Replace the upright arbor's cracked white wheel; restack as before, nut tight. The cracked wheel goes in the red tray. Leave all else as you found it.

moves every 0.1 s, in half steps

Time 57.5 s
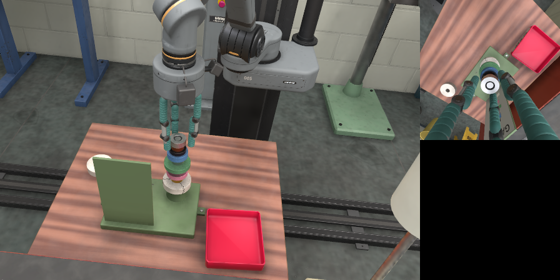C542 R491638404500600500597500476047e516549455

R500500500500612500500
R500500500500610500500
R500500500500610503500
R500500500502610501500
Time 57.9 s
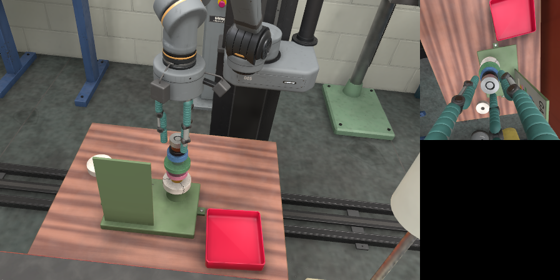C542 R491638404500600500537500407047e519550454

R500500500500610500500
R498500499500610500500
R500500500502610501500
R502500501502610501500
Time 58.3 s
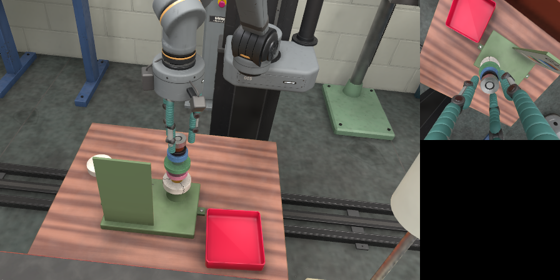C542 R490638404500600500456500410047e522550452

R500500500499610502500
R500500500499610502500
R501500498500610500500
R501500498502610501500
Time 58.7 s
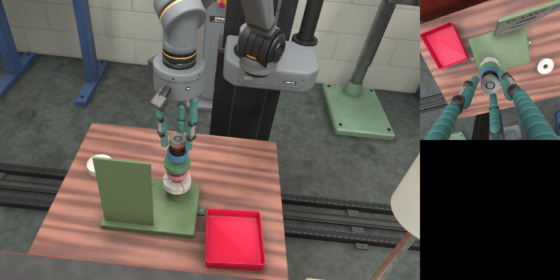C542 R491638404500600500404500472047e524551451

R500500500502610501500
R500500500500610500500
R500500500500610500478
R500500500500598500500
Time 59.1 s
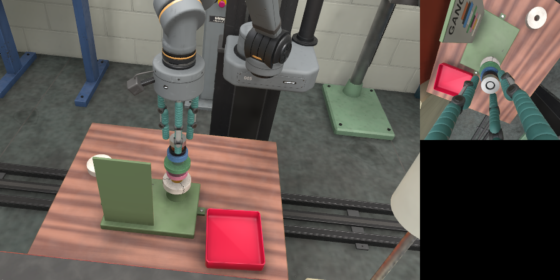C542 R491638404500600500414500551045e526552449

R500500500502574501500
R500500500500514500500
R501500498500450500500
R501500498500410500500
